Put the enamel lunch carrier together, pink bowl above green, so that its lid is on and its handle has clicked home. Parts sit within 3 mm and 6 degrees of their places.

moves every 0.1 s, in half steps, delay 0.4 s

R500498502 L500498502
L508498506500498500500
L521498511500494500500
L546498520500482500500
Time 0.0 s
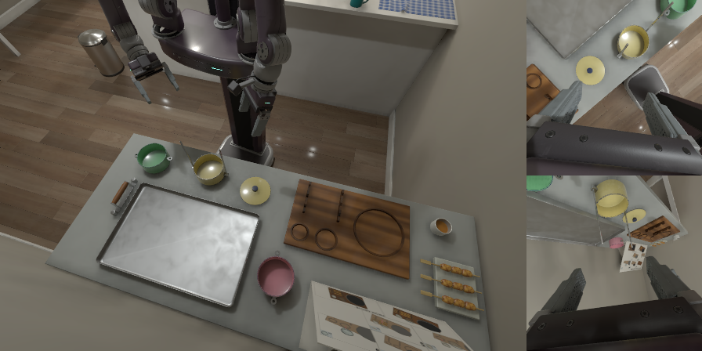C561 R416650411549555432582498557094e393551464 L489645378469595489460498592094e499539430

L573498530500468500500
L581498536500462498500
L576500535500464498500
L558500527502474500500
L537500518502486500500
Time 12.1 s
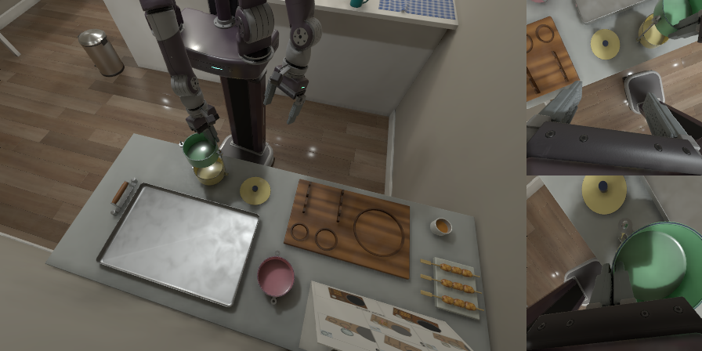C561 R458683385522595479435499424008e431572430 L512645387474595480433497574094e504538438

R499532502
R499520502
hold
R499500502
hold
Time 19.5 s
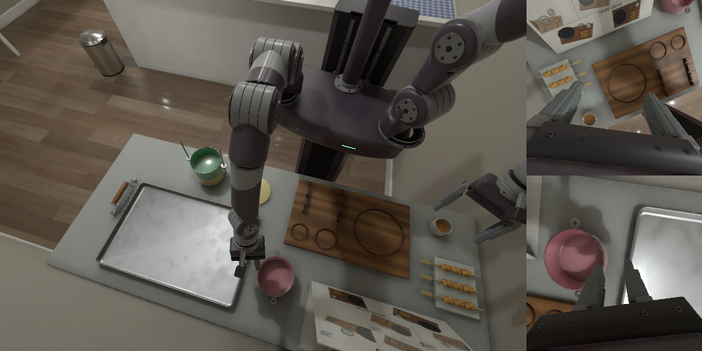C561 R492697278503594465400502495032e497585334 L616645298474595481434497575094e610538349

hold
hold
R507510496
R516522490
R522542480
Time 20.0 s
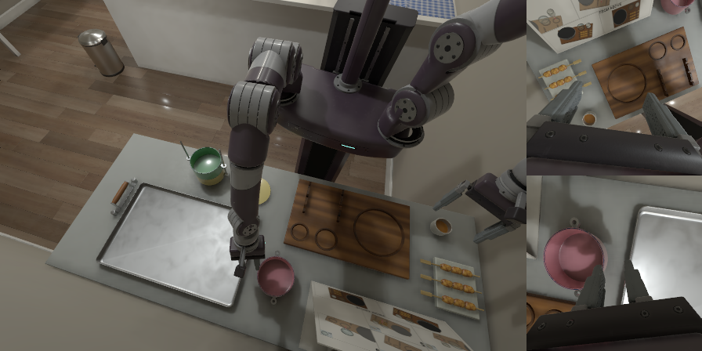C561 R492697278503594466400502495032e497585334 L617645298474595481434497575094e610538349

R524556474
R519558475
R507550480
R501536485498498500500
R500524492
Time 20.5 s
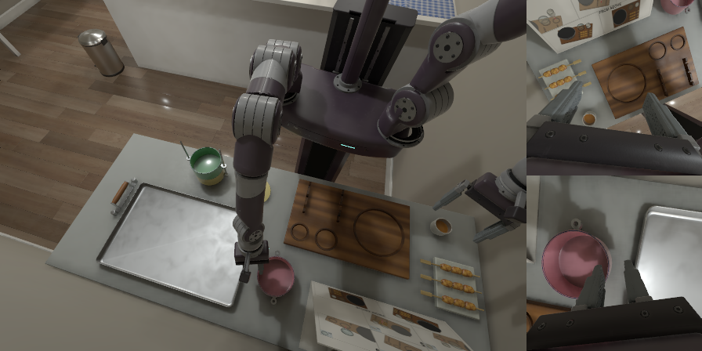C561 R496704275504594466400502495032e499590332 L616645298474595481434497575094e610538349

R501510496
hold
hold
R499498502500500500468
hold
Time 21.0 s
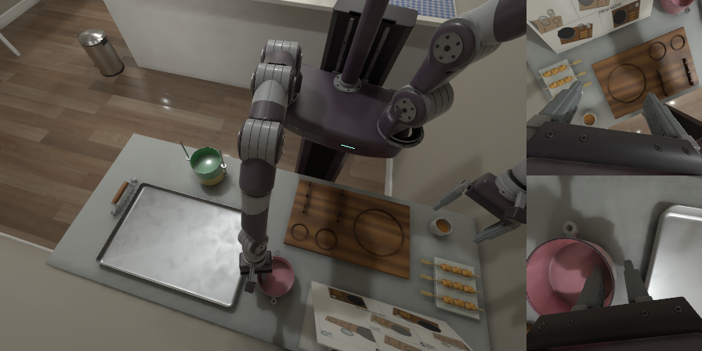C561 R498715271504594466400502494032e500603327 L616645298474595481434497575094e610538349

hold
hold
hold
hold
R499482502
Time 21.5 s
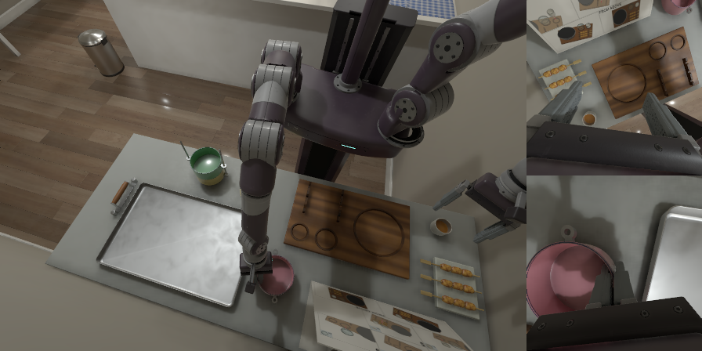C561 R498715270504594466400502494008e500603327 L616645298474595481434497575094e610538349

R497460505
R495426514498494500500
R490402527500488500500
R481394550501480498500
R472400571501476498500
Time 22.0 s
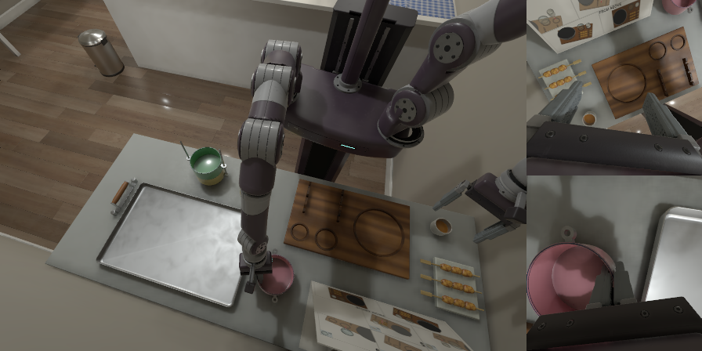C561 R498711270503594466400501494008e500600328 L616645298474595481434497575094e610538349

R467404578501472498500
R468406580501472498500
R470408579501472498500
R469408577501472498500
R471418569502476500500
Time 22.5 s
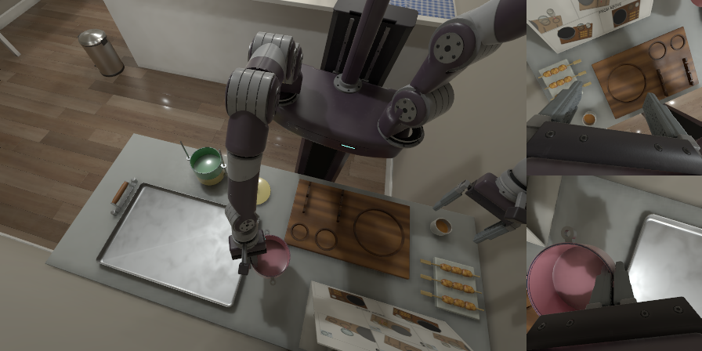C561 R492686283510594466403501476008e495575340 L616645298474595481434497575094e610538349

R477430559502480500500
R484452543
R490468525501496498500
R495484512
hold
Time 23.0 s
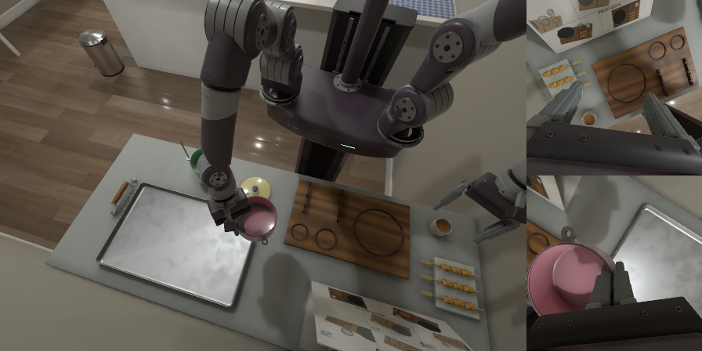C561 R485666300517593469410501456008e491558355 L616645298474595481434497575094e610538349

hold
R501498504
B500499500
B498490500
B494476500
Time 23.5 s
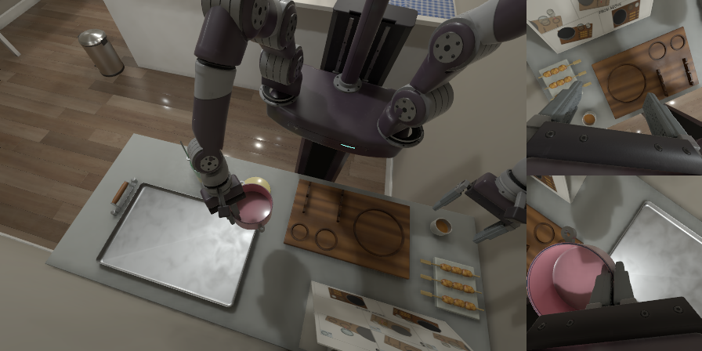C561 R483660304518594470412502453008e491553361 L616645298474595481434497575094e610538349

B491463501
B490458501
B492463500
B495477500
B497491501
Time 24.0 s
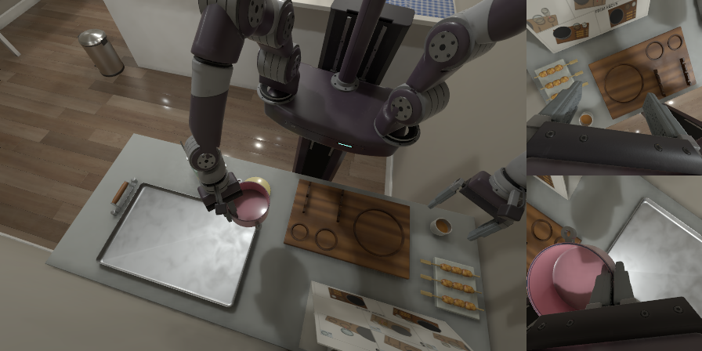C561 R477660309518594470412502453008e483553366 L611645303473595481434497575094e602538355

B497495505
B494490511
B490482518
R485496516500500498500 B486475524
B482468530
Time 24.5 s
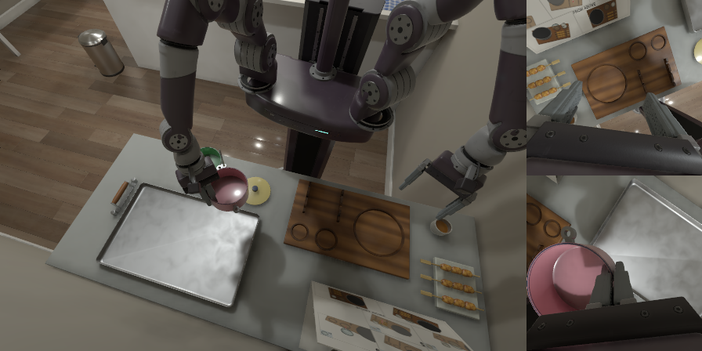C561 R468660316519594470412502452008e475553373 L601645311474595481434497575094e594538361

B479462536
B477457541
B475453545
B473448549
B471444553
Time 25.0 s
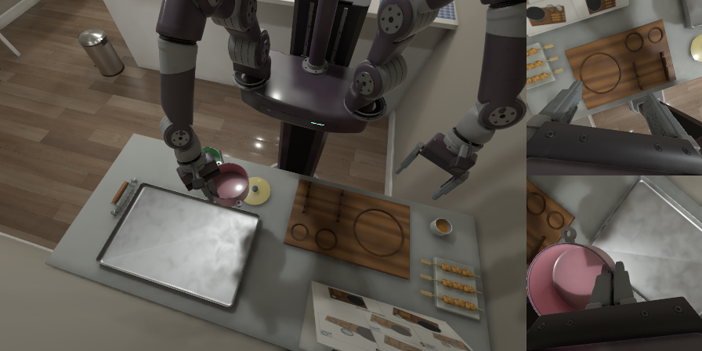C561 R466660323521594472417502444008e469553379 L600644330476595478427498568094e588538379

B470440556
B468438559
B467436561
B467435562
B466433563
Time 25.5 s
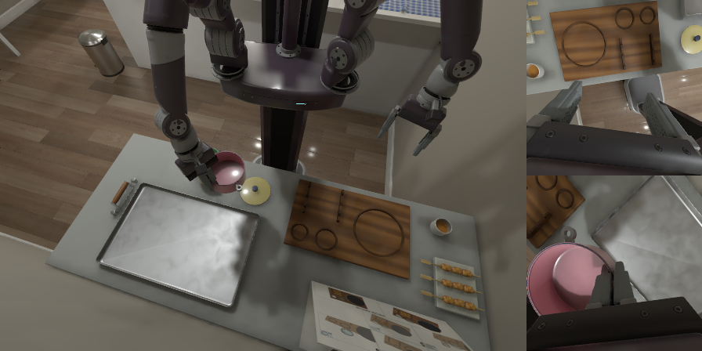C561 R464660333526594477429502430008e456553389 L594645364480595474416497554094e573538411

B466433563
B467434562
B467435561
B468438559
B470441556
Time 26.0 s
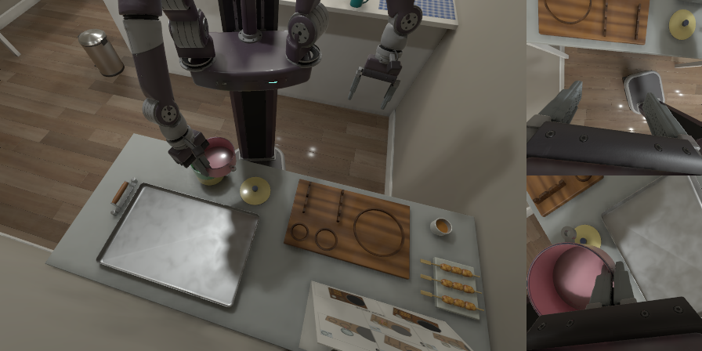C561 R459660343530594483445502417008e441553396 L580645401486595471407497536094e553538439

B471444553
B473448549
B475452545
B477458540
B480463536
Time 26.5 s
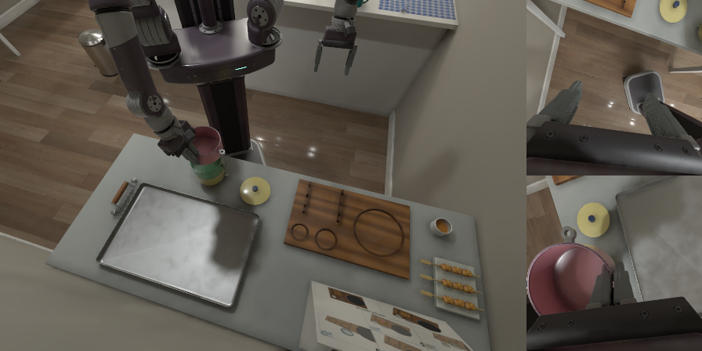C561 R450660354533594490466502406008e419553401 L554644438493595468401497513094e516538472

B483469530
B486474524
B489481518
B493488512
B497495506
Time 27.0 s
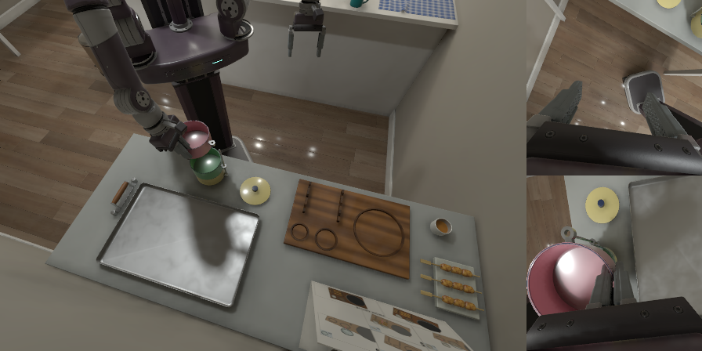C561 R443660360535594495479502402008e406553402 L534644458498595467400498498094e492538485

hold
hold
hold
hold
hold
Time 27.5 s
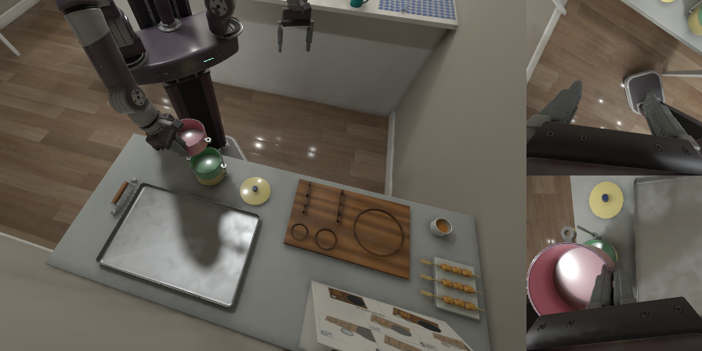C561 R441660361535594496483502401008e402553402 L529644462499595468400497495094e485538488

hold
hold
hold
R511502503
R522506505502500500500
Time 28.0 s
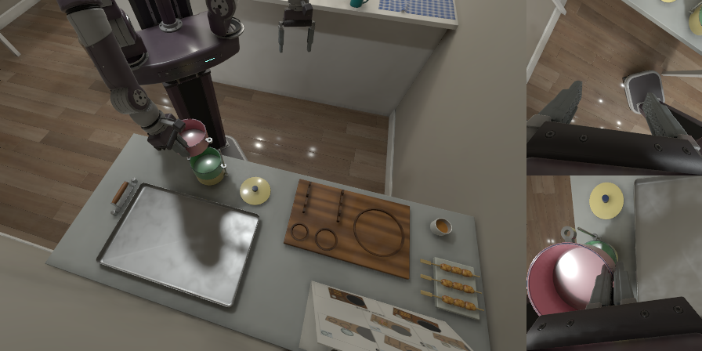C561 R442660361535594496483502401008e403553402 L529645462499595468400497495094e485538488

R526506506504498499500
R522504505
R511502503
R502500501500500500500
hold
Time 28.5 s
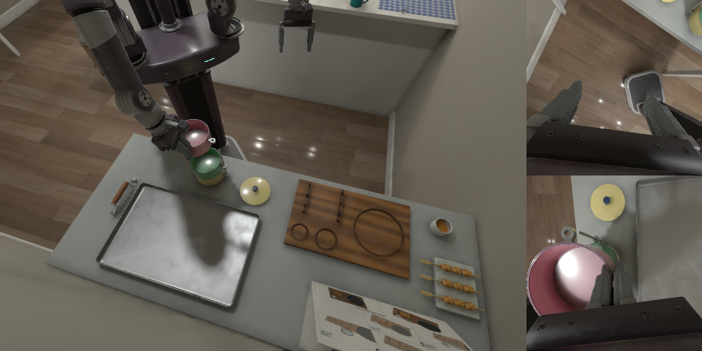C561 R446662362535594498484504401008e405555401 L529645462499595468400497495094e485538488

hold
R497516503
R497534503502500501500
R497546503
R496548501
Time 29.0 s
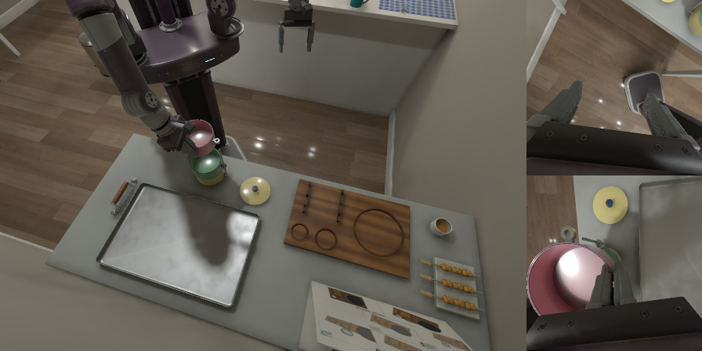C561 R448662362535594498484504401008e406555401 L529645462499595468400497495094e485538488

R497538503
R497526503
hold
R499502502
hold
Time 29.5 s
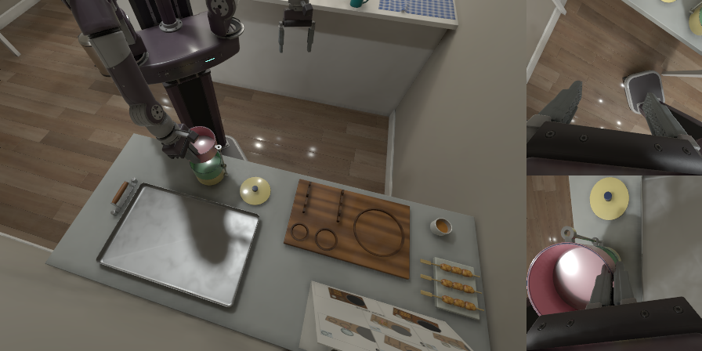C561 R448673362534594499484505401008e409562396 L529645462499595468400497495094e485538488

hold
R498508500
R498522500
R498540500
R498552500
R498550500
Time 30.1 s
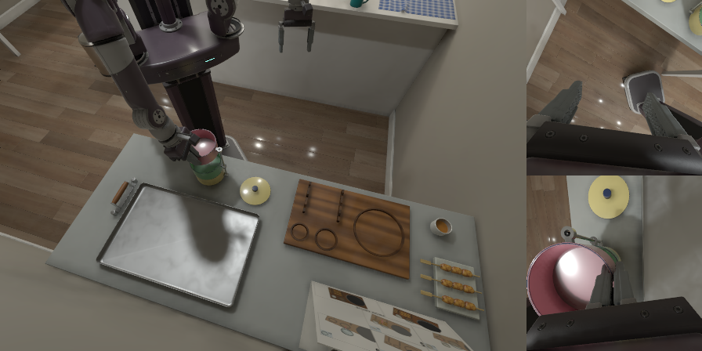C561 R448675362534594499484505401008e409564395 L529645462499595468400497495094e485538488

R498536500
R498524500
R497516503
hold
hold
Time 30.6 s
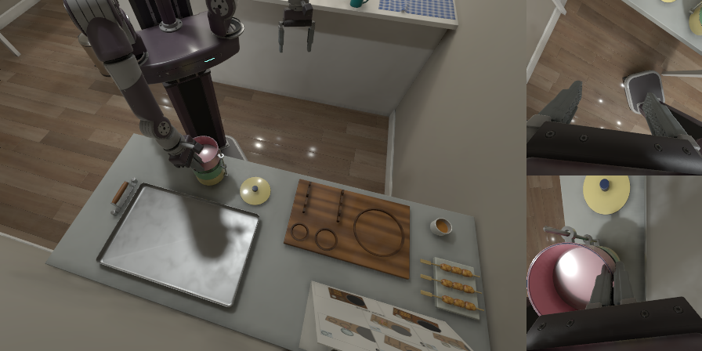C561 R448687361534594499484505401008e412573390 L529645462499595468400497495094e485538488

hold
R499498502500500500517
hold
hold
hold
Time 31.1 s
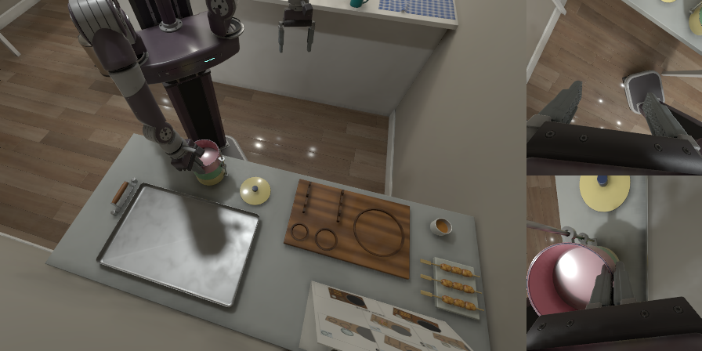C561 R448690361534594499484505401008e412575390 L529645462499595468400497495094e485538488

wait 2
R498476500
R500452500
R512420497498498500500
R530406495498494499508
R569432487498488499500
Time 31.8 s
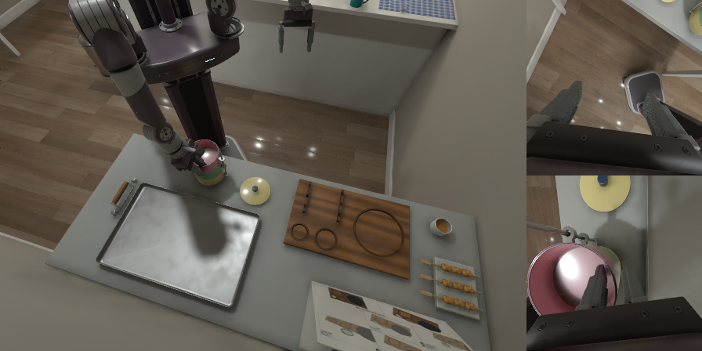C561 R448688361534594499484505401025e412574390 L529645462499595468400497495094e485538488

R606474480498484500511
R625504474498482500500
R625520474498482499507
R610546480497482497500
R591572484497482497504
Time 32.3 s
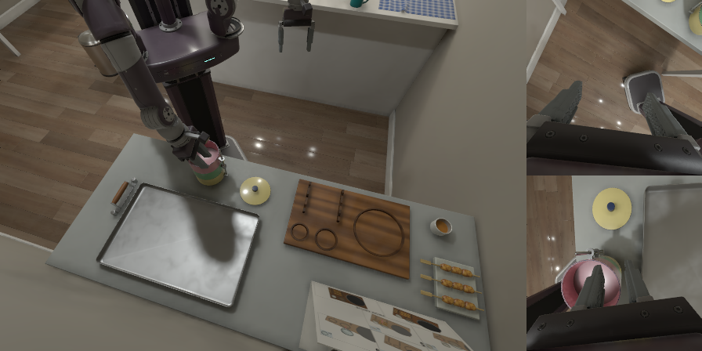C561 R461672360534594500491503400041e416566395 L529644463499595467400497495094e485538488

R558590492495484497500
R530592497495488497500
R510572500497492497500
R502546500
R498522500
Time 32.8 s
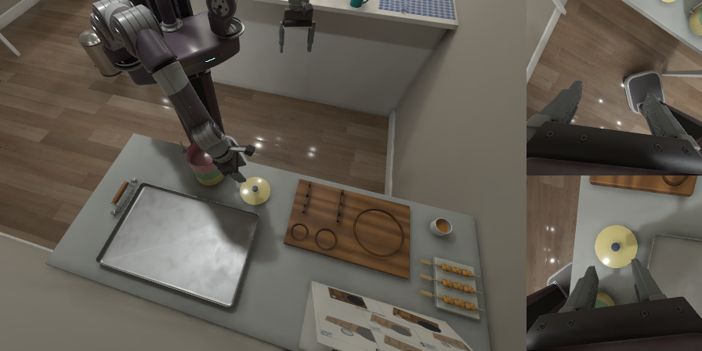C561 R487686355533594504508501400052e432588391 L529645462499595468400497495094e485538488

hold
hold
hold
R502512501
R507526502
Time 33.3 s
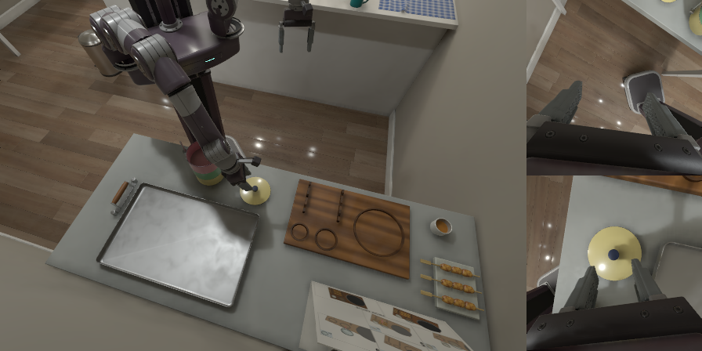C561 R489697355534594504511500401052e434598389 L529645462499595468400497495094e485538488

R513546503
R517558504
R517558504
R515548503500500498500
R511534502
R507522502
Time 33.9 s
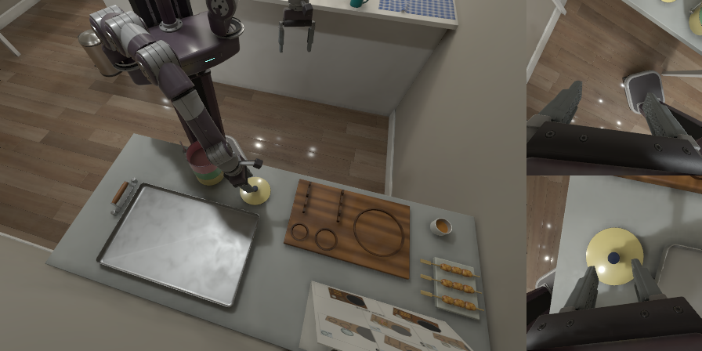C561 R492705355534594504511500401052e436607389 L529645462499595468400497495094e485538488

R502510501
hold
hold
R498498500500500500460
R498498500500500500460
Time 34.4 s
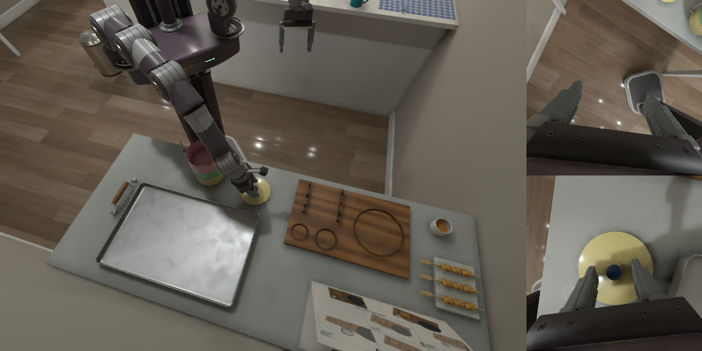C561 R495715356535594504511501401052e437617390 L529645462499595468400497495094e485538488

R498498500500500500460
R496498501500500498477
hold
R496498501500500500500
hold
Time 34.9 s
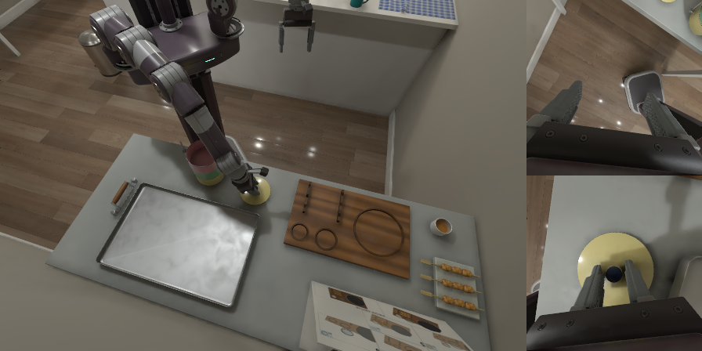C561 R495715356535594504511500401023e437618390 L529645462499595468400497495094e485538488

hold
R498478500
R498454500
R498418500500504500500
R496392501500510500500
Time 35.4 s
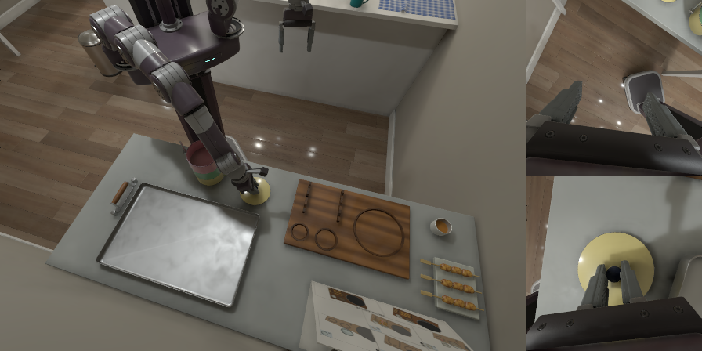C561 R495715356535594504511500401023e437618390 L529645462499595468400497495094e485538488

R492374502500518500500
R487370505502522500500
R477370508502524501500
R466374512502526501500
R444392524502526501500
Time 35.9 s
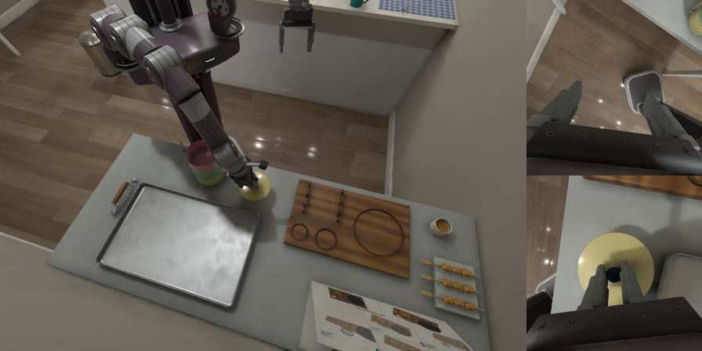C561 R495697355536593502506500400023e436596392 L529645462499595468400497495094e485538488

R422410535502524500500
R402434544502524500500
R389454550502526501500
R383476553502526501500
R383490553502524501500
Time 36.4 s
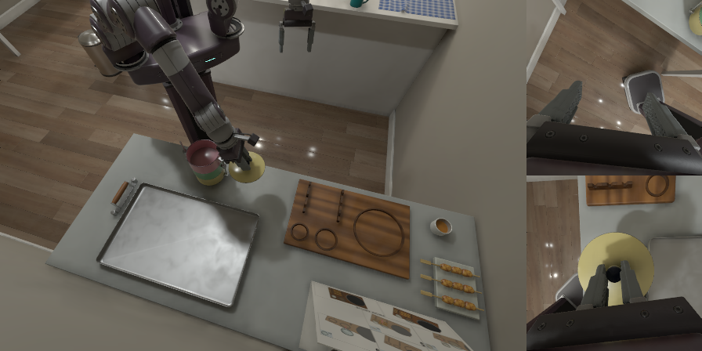C561 R486667359536593494483501401023e425566401 L529645462499595468400497495094e485538488

R392502549503520503500
R409510542503516503500
R443520528
R474526512
R492518502
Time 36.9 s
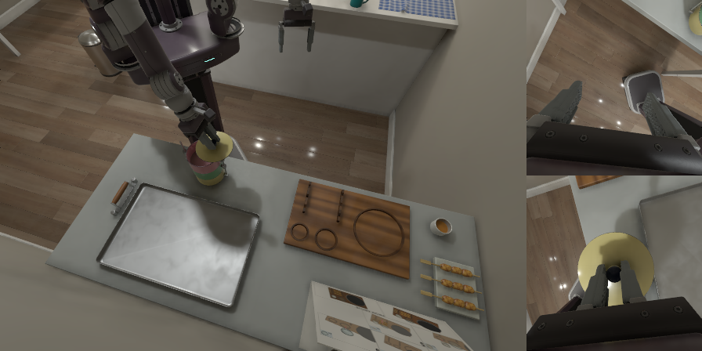C561 R457659371535593487462502408023e409550411 L529645462499595468400497495094e485538488

hold
hold
R497498503
hold
R499500502
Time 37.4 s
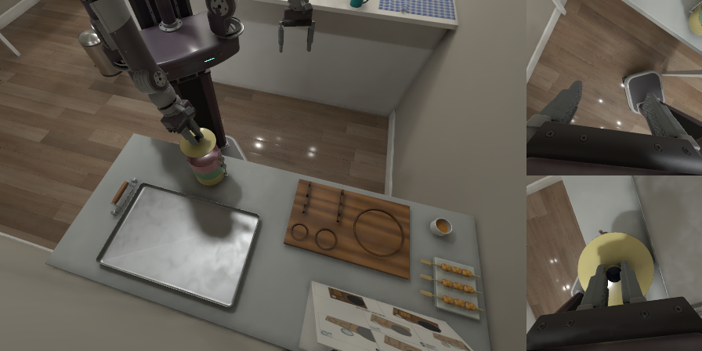C561 R448663375533593487457502410023e406552412 L529645462499595468400497495094e485538488

R498512500498502499500
R498526500
R497544503498500499500
R499554502
R498550500
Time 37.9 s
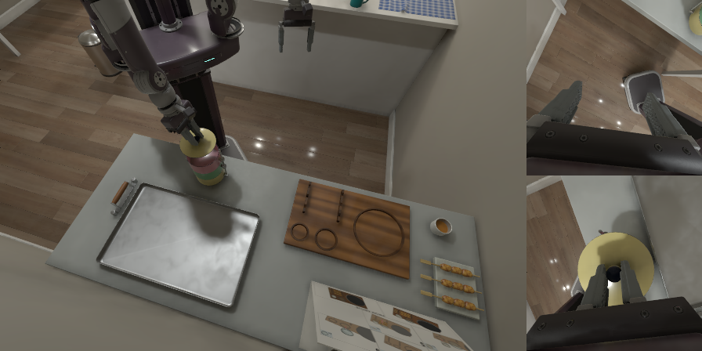C561 R448664376533593486457502410023e406553413 L529645462499595468400497495094e485538488

R498534500
R496522501
R497516503
hold
R499502502
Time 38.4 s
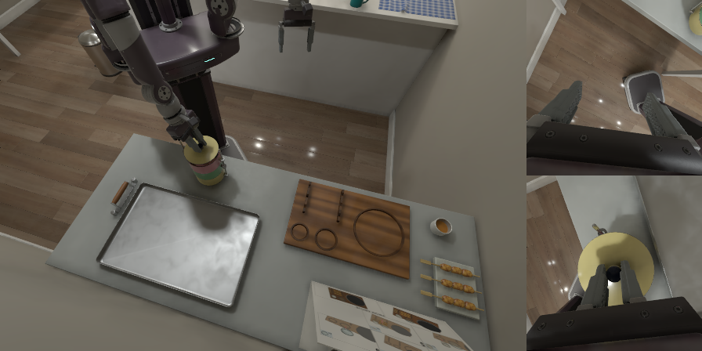C561 R448676375534593485457501410023e408563411 L529645462499595468400497495094e485538488

hold
hold
R498500500500500500523
R498498500
R498496500
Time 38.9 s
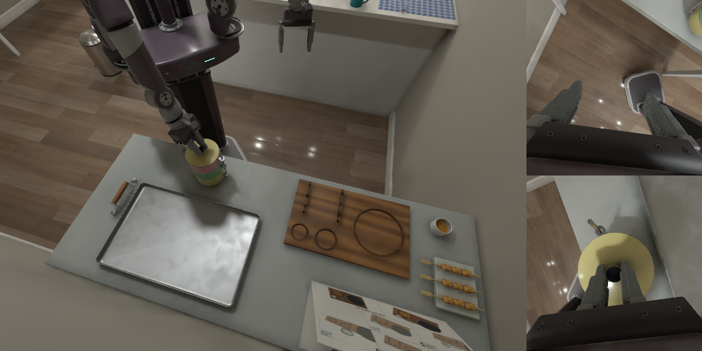C561 R448679375534593485457501410023e408565411 L529645462499595467400497495094e485538488

hold
hold
hold
hold
hold
R498476500
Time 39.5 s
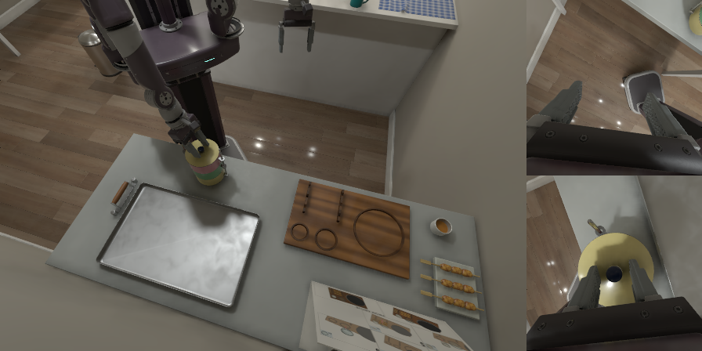C561 R448678375534593485457501410046e408565411 L529645462499595468400497495094e485538488

R496452499500502500500
R476426494502514500500
R447418486506530501500
R411458480510544500500
R385514474512554499500
R373546469512560499500
R373554469511562502503
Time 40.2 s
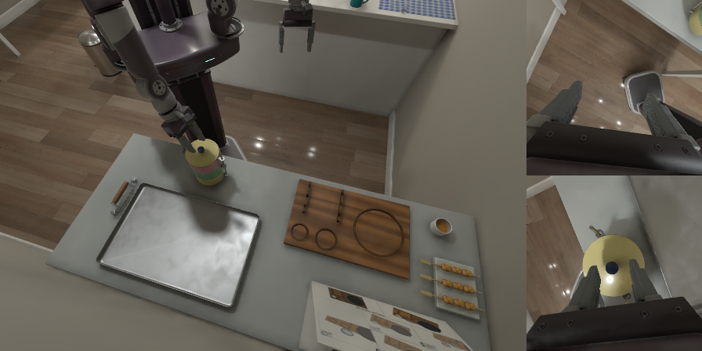C561 R443665374533593483447503415046e404552413 L529645462499595467400497495094e485538488

R374556471509564502500
R376556470506564501500
R376554470504562499500
R374554471504562499500
R374554471503564497500
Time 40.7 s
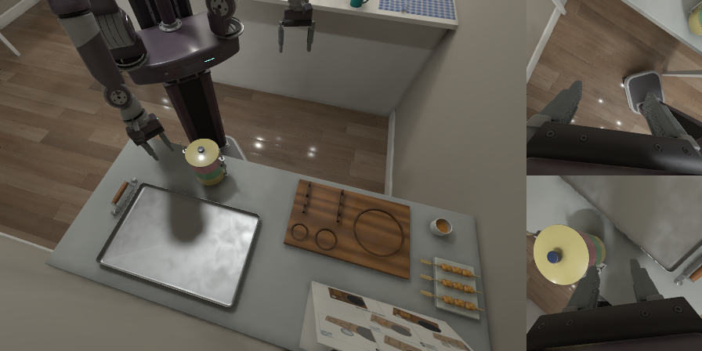C561 R412674365524595478412511454049e391557406 L529644462499595467400497495094e485538488

R378554470501562496500
R386552472500554498500
R400544477500542498500
R426530483498526500500
R452518489
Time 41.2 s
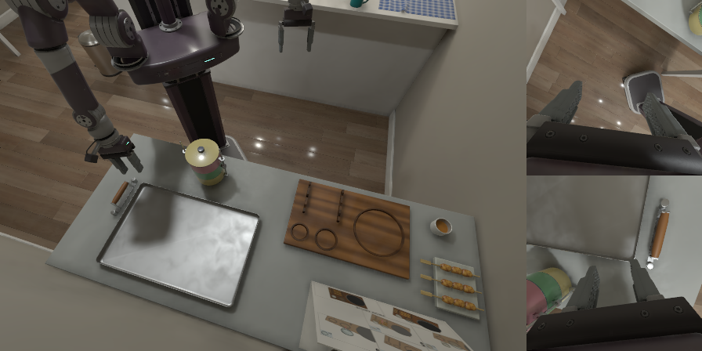C561 R380689356514595472402517508049e375571399 L529644462499595467400497495094e485538488

R476508495499504502500
hold
hold
hold
hold
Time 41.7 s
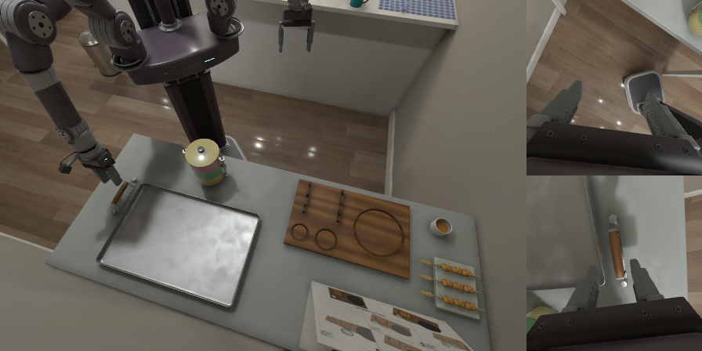C561 R363696351509595469406518528049e365579395 L529644462499595468400497495094e485538488

R500498502
R502498501
R502500501
hold
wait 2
R500510498
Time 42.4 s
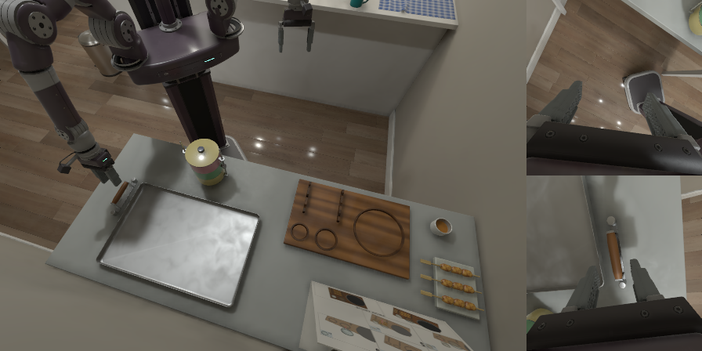C561 R363696351508595469406517528049e366579396 L529644462499595468400497495094e485538488

R501526494
R501546487
R502558483
R504558483500500500500
R503548485
R502534491
